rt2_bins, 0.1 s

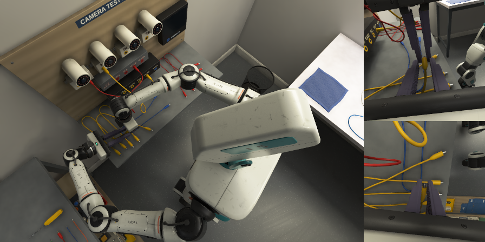R 496 65 79, 0 0 -100, -95 30 0, 13. L 508 100 82, -28 -88 -39, -95 30 0, 26. Base. Camera 149 198 1038, 16 -30 -94, -82 -57 4

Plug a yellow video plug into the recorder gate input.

0 128 128 128 128 128 128 255 127 127 126 128 128 128 202 128 128 128
